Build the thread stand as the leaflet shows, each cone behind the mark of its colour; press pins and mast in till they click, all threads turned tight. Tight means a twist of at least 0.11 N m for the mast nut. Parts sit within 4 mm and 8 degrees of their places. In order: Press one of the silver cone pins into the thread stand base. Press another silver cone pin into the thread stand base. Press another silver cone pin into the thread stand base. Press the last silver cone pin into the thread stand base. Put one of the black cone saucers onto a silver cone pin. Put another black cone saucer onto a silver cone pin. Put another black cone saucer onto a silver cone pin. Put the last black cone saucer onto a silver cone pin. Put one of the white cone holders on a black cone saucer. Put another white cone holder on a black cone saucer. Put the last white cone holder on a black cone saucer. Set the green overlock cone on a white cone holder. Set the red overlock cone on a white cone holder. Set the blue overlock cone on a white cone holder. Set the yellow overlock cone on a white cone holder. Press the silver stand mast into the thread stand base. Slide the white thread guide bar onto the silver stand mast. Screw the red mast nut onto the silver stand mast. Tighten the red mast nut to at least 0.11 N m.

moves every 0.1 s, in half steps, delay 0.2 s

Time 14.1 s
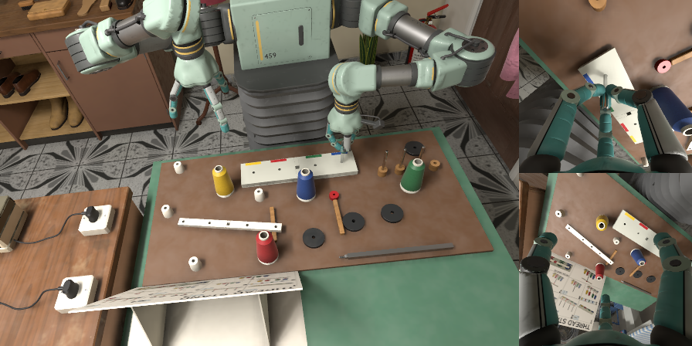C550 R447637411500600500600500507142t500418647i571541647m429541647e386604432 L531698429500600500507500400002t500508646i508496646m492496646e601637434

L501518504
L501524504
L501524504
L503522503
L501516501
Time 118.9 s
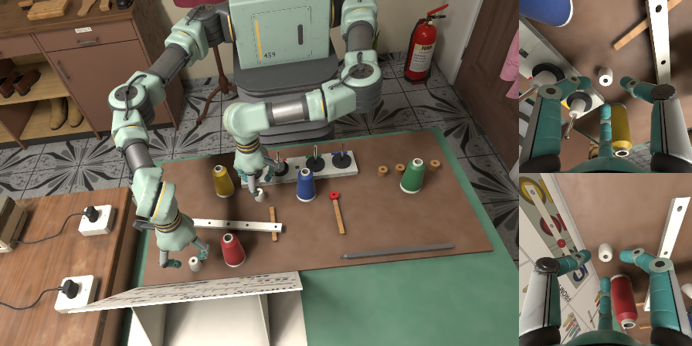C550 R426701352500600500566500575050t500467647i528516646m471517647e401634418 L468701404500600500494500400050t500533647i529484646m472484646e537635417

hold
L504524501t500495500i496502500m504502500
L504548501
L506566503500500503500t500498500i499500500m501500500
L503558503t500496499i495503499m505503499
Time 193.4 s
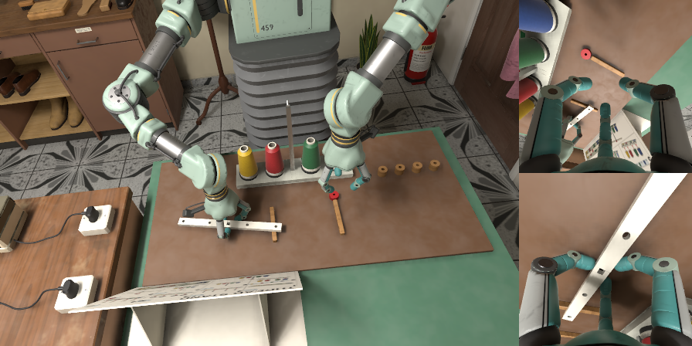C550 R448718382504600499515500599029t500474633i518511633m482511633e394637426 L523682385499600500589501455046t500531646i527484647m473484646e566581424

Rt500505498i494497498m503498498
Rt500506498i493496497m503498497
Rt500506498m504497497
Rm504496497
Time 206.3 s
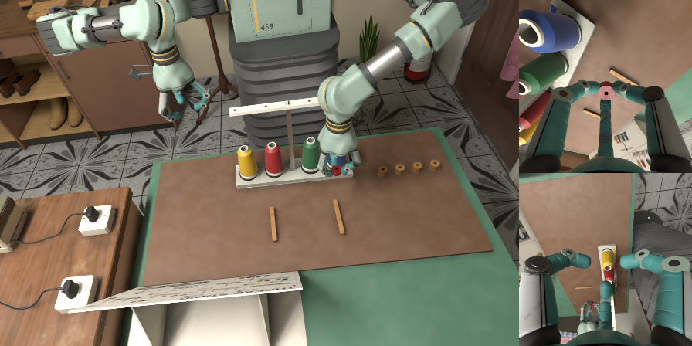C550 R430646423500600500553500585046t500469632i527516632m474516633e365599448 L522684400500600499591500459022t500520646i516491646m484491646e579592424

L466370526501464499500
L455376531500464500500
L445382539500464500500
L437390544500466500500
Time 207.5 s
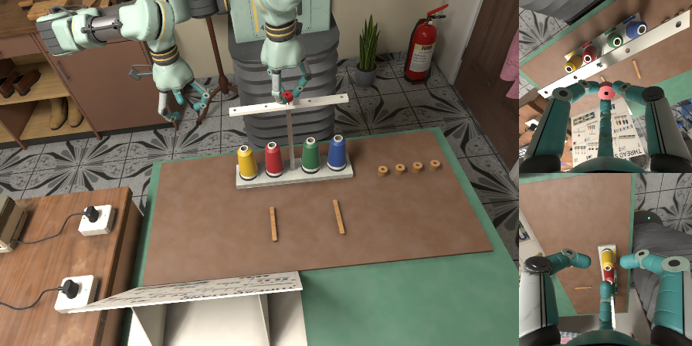C550 R430646423500600500553500585046t500469632i527516632m474516633e366599448 L493637419501600500599499511022t500520646i516491646m484491646e560560433

hold
hold
hold
hold
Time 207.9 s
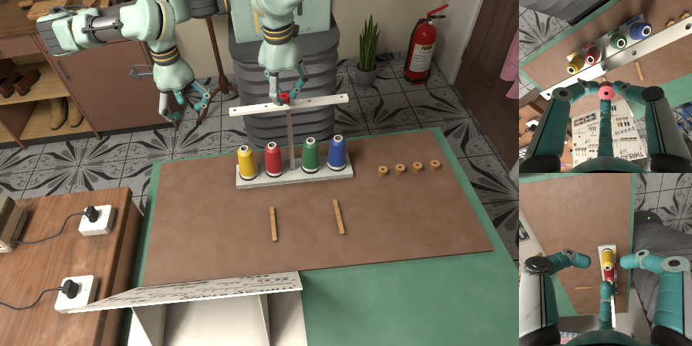C550 R430646423500600500553500585046t500469632i527516632m474516633e366599447 L492639420500600500599500511022t500520646i516491646m484491646e559561432

hold
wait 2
Li494505496m506504497
L503498506
L506500514
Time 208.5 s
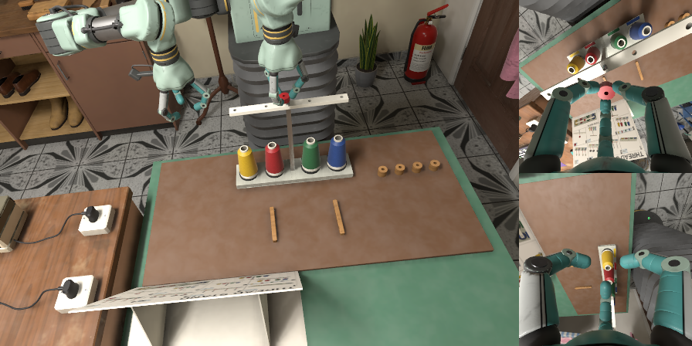C550 R430646423500600500553500585046t500469632i527516632m474516633e366599448 L492639420500600500599500511022t500520646i516491646m483491646e559561432

L509502528
L513502535
L513502535
L509506525
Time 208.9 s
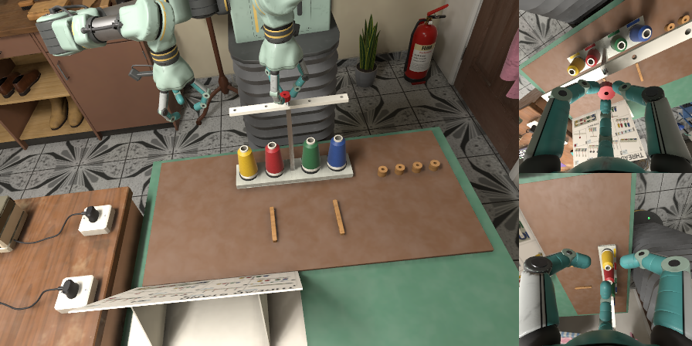C550 R430646423500600500553500585046t500469632i527516632m474516633e366599448 L493639422500600500599500511022t500520646i516491646m483491646e559561432

L506514514
L503518506
L503520503
L503518503
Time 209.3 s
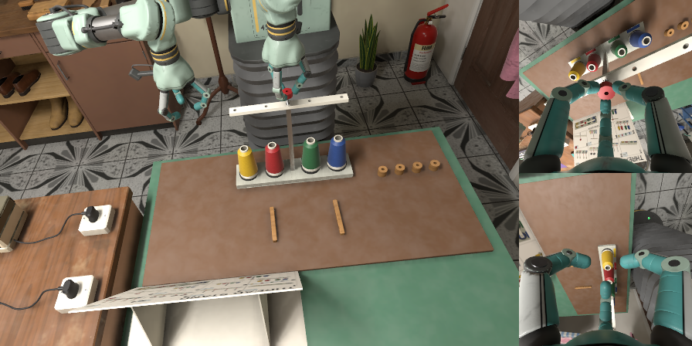C550 R430646423500600500553500585046t500469632i527516632m474516633e366599448 L494641426500600500599500511022t500520646i516491646m483491646e561561432

L501518504
L501512504
hold
hold
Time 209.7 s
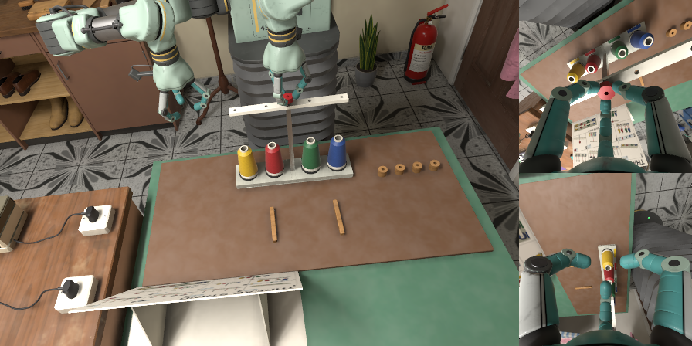C550 R430646423500600500553500585046t500469632i527516632m474516633e366599448 L494644426500600500599500511022t500520646i516491646m483491646e561563431

hold
hold
L503498503500548500500e496498501
L503500503499596501500
L504500504499636501500
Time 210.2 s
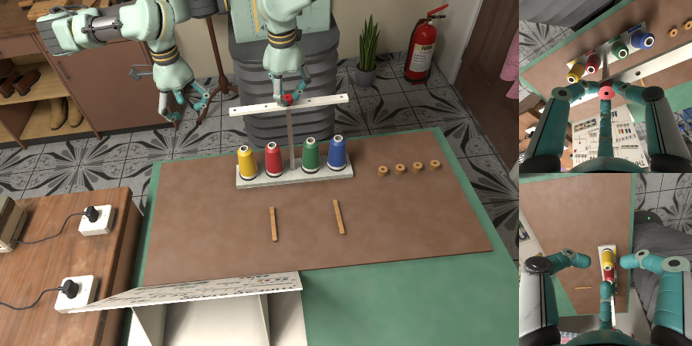C550 R430646423500600500553500585046t500469632i527516632m474516633e366599448 L494645426500600500599500511022t500520646i516491646m483491646e560563431

L504500504499646501500
L504498504500648500500
L504498504500648500500
L504498501500648500500
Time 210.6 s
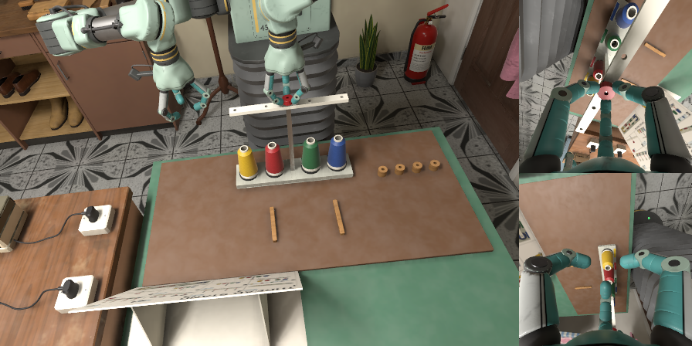C550 R430646423500600500553500585046t500469632i527516632m474516633e366599448 L494645426499600500580500440022t500520646i516491646m483491646e561563431

L504498501500648500500
L504498501500648500500
L504498501500648500500
L504498501500648500500t500494498i495506498m507504497
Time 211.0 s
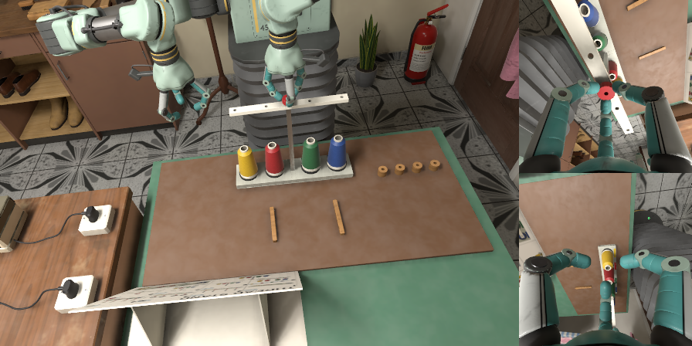C550 R430646423500600500553500585046t500469632i527516632m474516633e366599448 L494645426500600500506500400022t500520646i516490646m483491646e561565430

L503498500500648500500e499500499
L503498500500648500500
L503498500501648501500
L501498501501648501500
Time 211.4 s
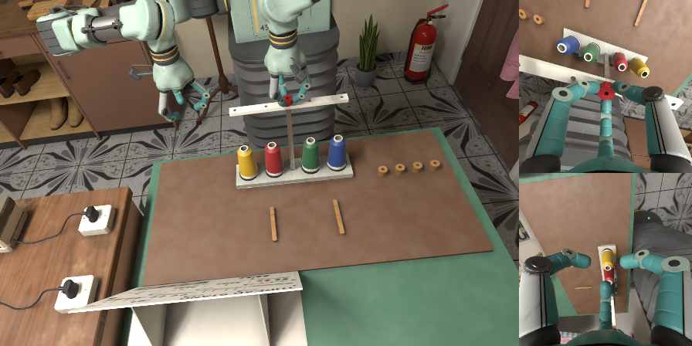C550 R430646423500600500553500585046t500469632i527516632m474516633e366599448 L494645426500600500428500431022t500520646i516491646m483491646e562565430

L501498501501648501500
L501498501499650501500
L501498501499650501500
L500498503500648500500
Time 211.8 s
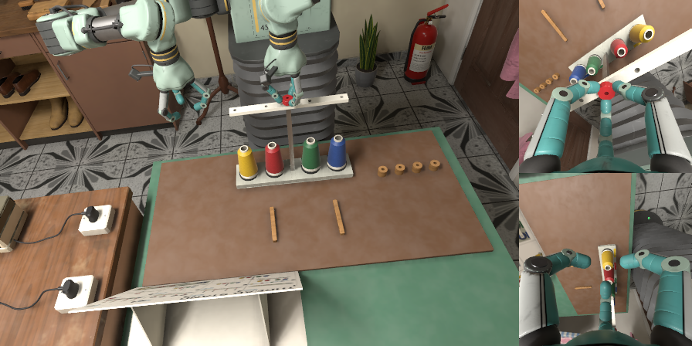C550 R430646423500600500553500585046t500469632i527516632m474516633e366599448 L494645426500600501401500510022t500520646i516491646m483491646e562565430

L500498503500648500500
L500500503500648500500
L500500503500648500500
L500498503500648500500
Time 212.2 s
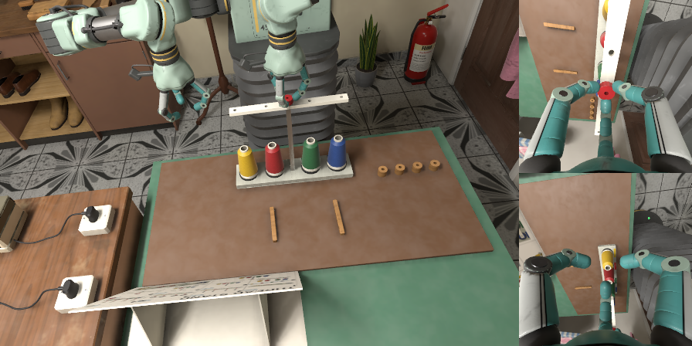C550 R430646423500600500553500585046t500469632i527516632m474516633e366599448 L494645425500600500444500583022t500520646i516491646m483491646e561566429

L500498503500648500500
L500498503500648500500e496498501
L501500504500640500500
L501498504500600500500
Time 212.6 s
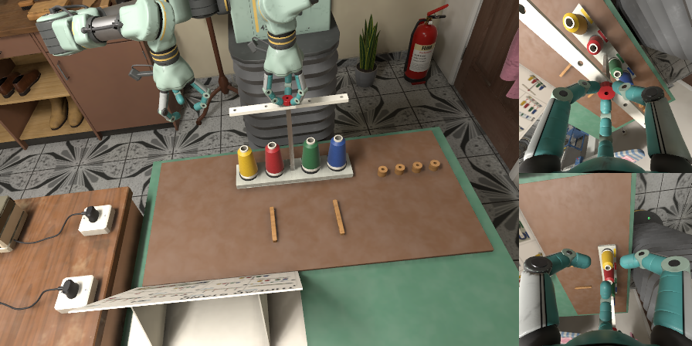C550 R430646423500600500553500585046t500469632i527516632m474516633e366599448 L494645425500600500527500596022t500520646i516491646m483491646e561566429

L501498504500554500500m507503497
hold
hold
hold
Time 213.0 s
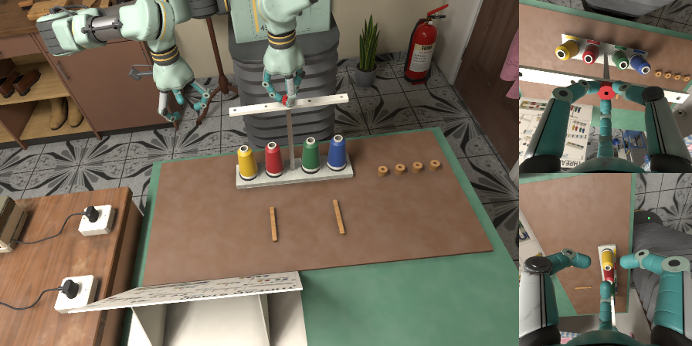C550 R430646423500600500553500585046t500469632i527516632m474516633e366599448 L494645426500600500573500568022t500520646i516491646m483491646e561566430

L503496503500500500500t500495498i496505498m505502498
L503494503500492500500t500498499i499502499m502501499
L503494503500452500500t500501500i501500500m499500500
L504496504500404500500t500502500i502499500m498499500
L504496504500366500500t500503500i502498500m497499500
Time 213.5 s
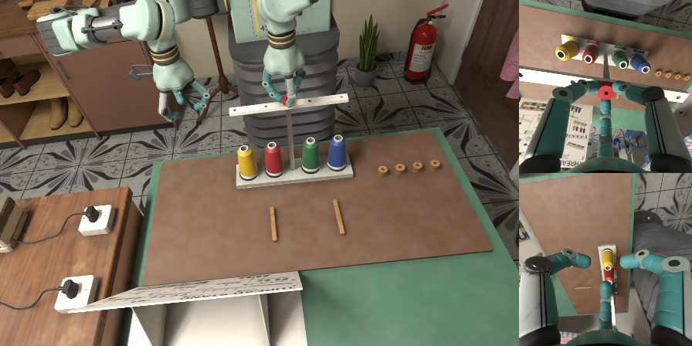C550 R430646423500600500553500585046t500469632i527516632m474516633e366599448 L494645426500600500572500569024t500521646i517491647m483490646e561565430

L503498503500352500500t500504500i503498500m497498500
L503498503500350500500t500503500
L501498501500350500500t500501500i502498500m498499500e497498500
L503498503499350499500i503498500
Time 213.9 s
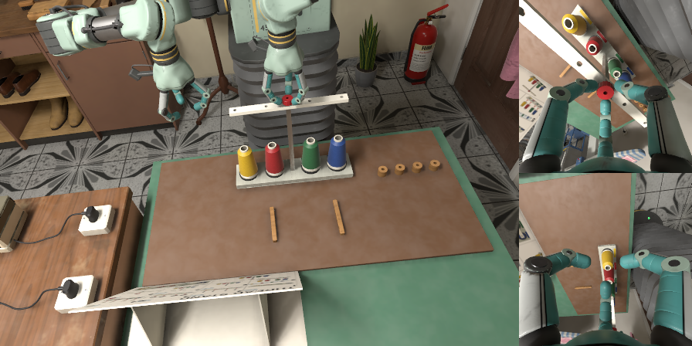C550 R430646423500600500553500585046t500469632i527516632m474516633e366599448 L494645426500600500507500600031t500525646i519489647m480489646e561566430

L503496503499350499500t500501500m499499500
L503498503499350499500t500501500m499499500
L503498503499350501500
L501498501499350501500
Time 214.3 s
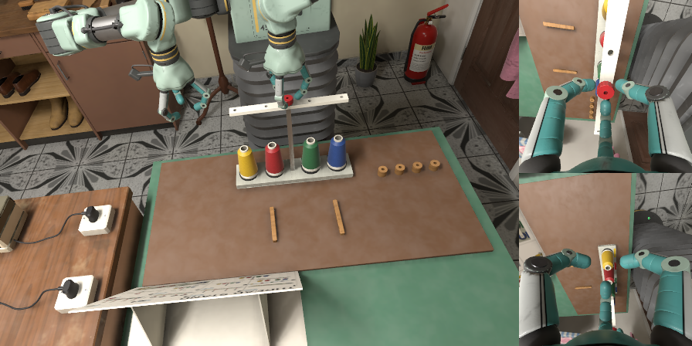C550 R430646423500600500553500585046t500469632i527516632m474516633e366599448 L494645426501600501427500569035t500526646i522487647m478488646e561565430

L503498503499350501500
L503498503500350500500
L503498503500350500500e497496503
L501498504500350500500
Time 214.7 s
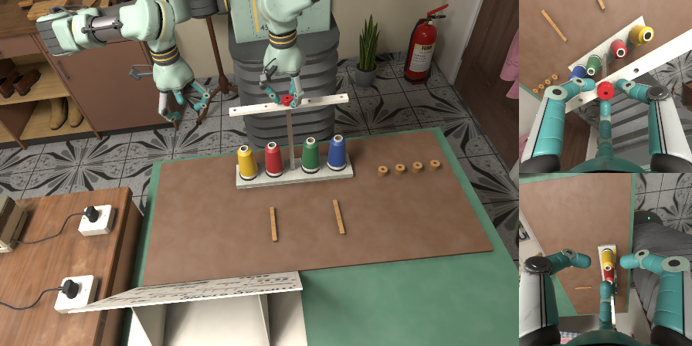C550 R430646423500600500553500585046t500469632i527516632m474516633e366599448 L494645426500600500401500488036t500526646i523487647m478487646e561565430

L500496503499348499500
L501496504500348500500
L501498501500350500500
L503498503500350500500
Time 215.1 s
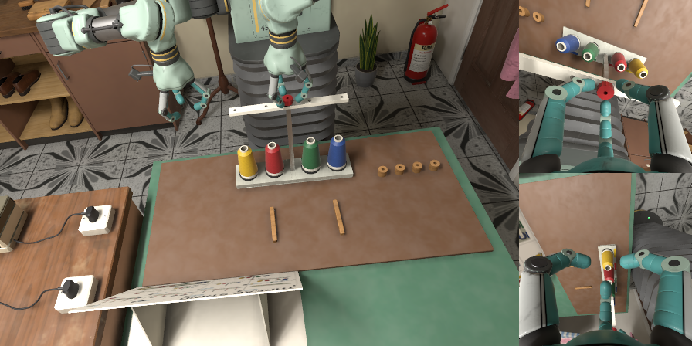C550 R430646423500600500553500585046t500469632i527516632m474516633e366599448 L494645426500600500447500415036t500526646i523487647m478487646e561564430

L503498503500350500500
L503498503500350500500
L503498503500350500500
L503498503499350499500e492492503
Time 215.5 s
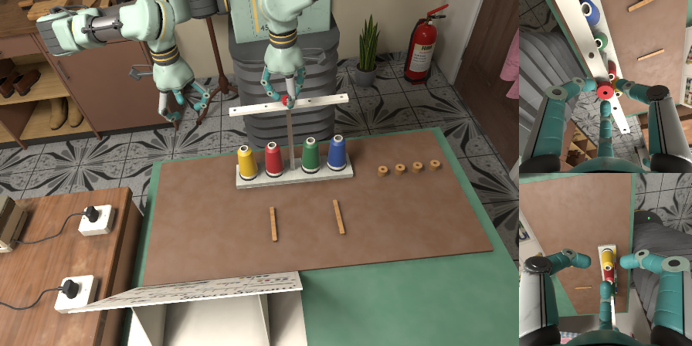C550 R430646423500600500553500585046t500469632i527516632m474516633e366599448 L494645426499600500532500405036t500526646i523487647m478487646e561564431

L501498504499348499500
L500498503500350500500
L500498503500358500500t500496500i496502500m503502500
L501498501500398500500t500495500i495503500m504502500
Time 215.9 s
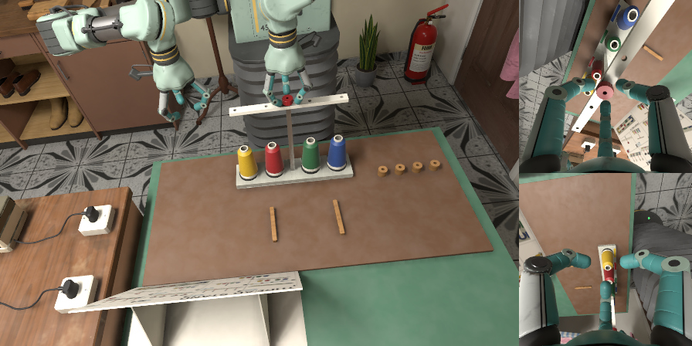C550 R430646423500600500553500585046t500469632i527516632m474516633e366599448 L494645426500600499593499464036t500526646i523487647m478487646e560562431

L503500503t500495500m504502500
Lt500495500i495503500m504502500
Lt500495500i495503500m504502500
Lt500501500i499500500m504502500
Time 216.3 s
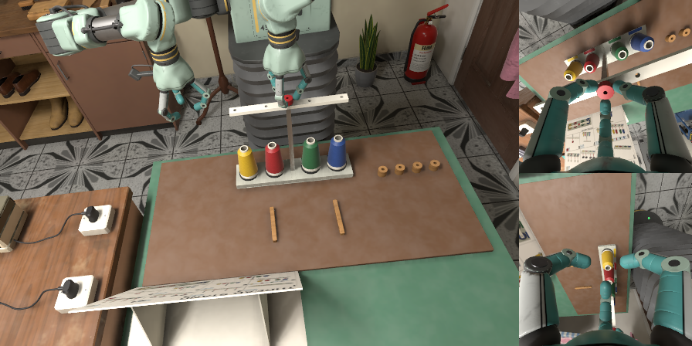C550 R430646423500600500553500585046t500469632i527516632m474516633e366599448 L494645426501600500598499519026t500521647i518489647m481489646e560562431

L503498503500508500500t500498499i497502498m502502499
L501500501500548500500t500494498i492505496m506504497
L503500503500596500500t500494498i493504497m505503497
L503498503501634501500m506502497
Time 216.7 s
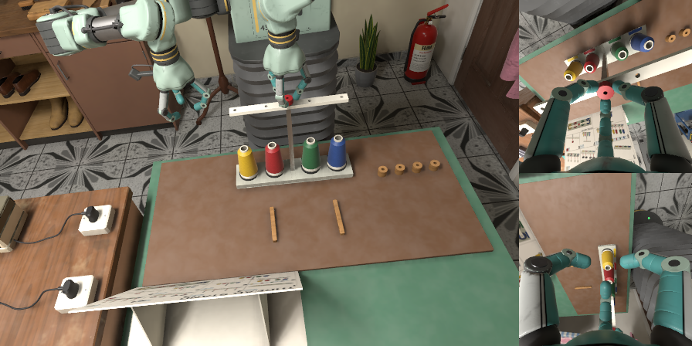C550 R430646423500600500553500585046t500469632i527516632m474516633e366599448 L494645426501600500599499517024t500520647i517490647m483490647e560562431

L503498503501648501500i494505497
L503498503501650501500t500495498m507502497e503506497
L501498501499650501500t500494497i493506496m508503496
L503498503499650501500i492507495m509503496
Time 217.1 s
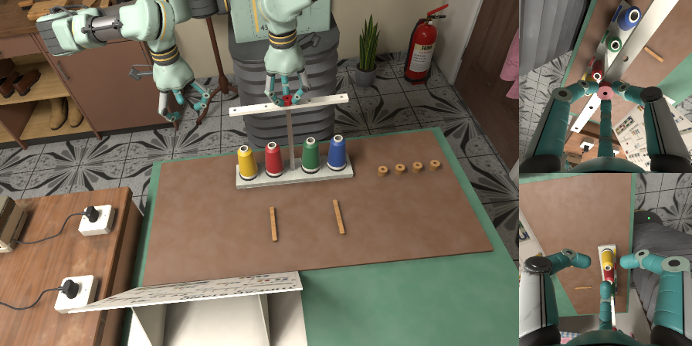C550 R430646423500600500553500585046t500469632i527516632m474516633e366599448 L494645426500600500584500446023t500519647i516490647m483491646e560563431

L501498504499650501500i492507496
L503498503500650500500
L503498503500650500500
L503498503500650500500
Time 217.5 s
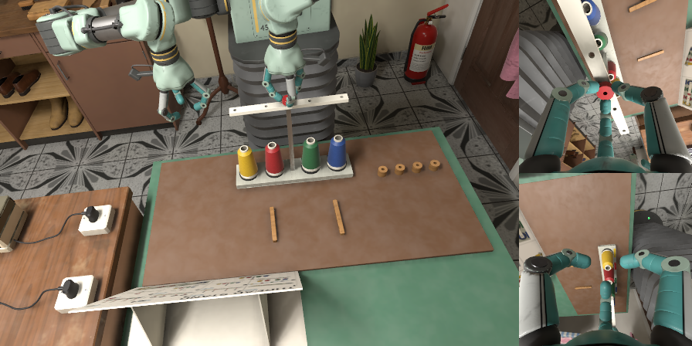C550 R430646423500600500553500585046t500469632i527516632m474516633e366599448 L494645426499600500512500401022t500519646i516490646m483491646e561564431

L503498503500652500500
L503498503500652500500
L501498501500652500500
L501498501500650500500
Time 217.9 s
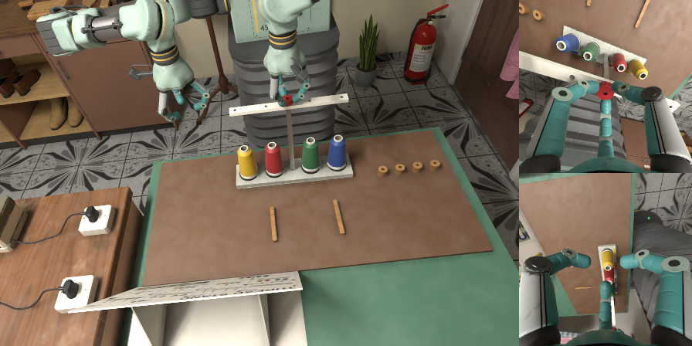C550 R430646423500600500553500585046t500469632i527516632m474516633e366599448 L494646426500600500431500428022t500519646i516490647m483491646e561565430

L501498501500650500500e499500499
L503498503501650501500
L503498503501650501500
L503498503500650500500
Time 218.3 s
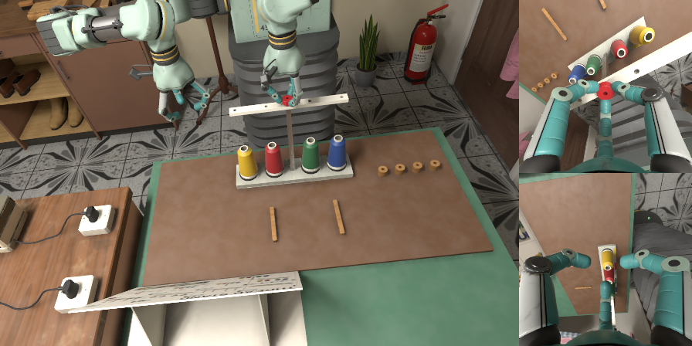C550 R430646423500600500553500585046t500469632i527516632m474516633e366599448 L494646426500600500400500507022t500519646i516490647m483491646e561565430

L501498501500650500500
L501498501500652500500
L501498501500652500500
L503498503500652500500
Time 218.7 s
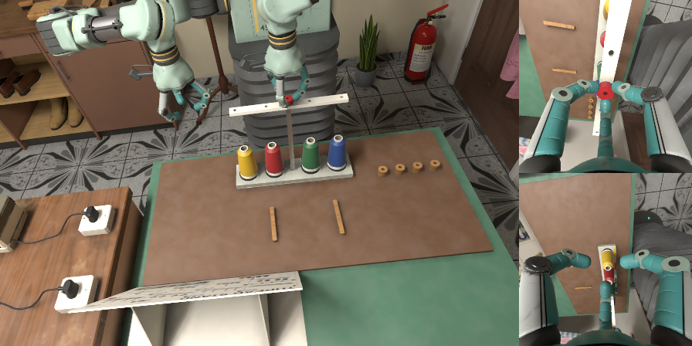C550 R430646423500600500553500585046t500469632i527516632m474516633e366599448 L494646426501600500442500582022t500519646i516491647m483491646e561565430

L503498503500650500500
L503498503500650500500
L501498501500642500500
L501498501500602500500
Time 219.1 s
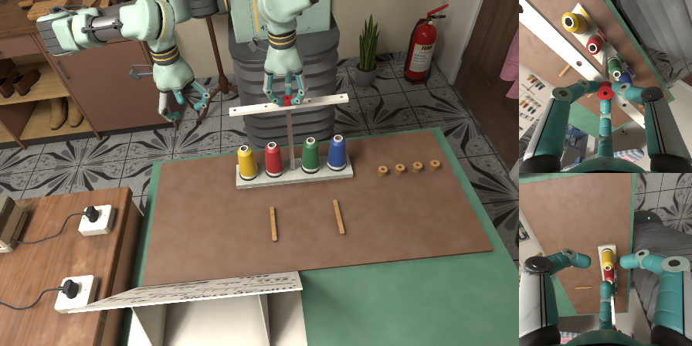C550 R430646423500600500553500585046t500469632i527516632m474516633e366599448 L494646426501600500527500596022t500519646i516491647m483491646e561566429

L503498503500554500500
hold
hold
hold
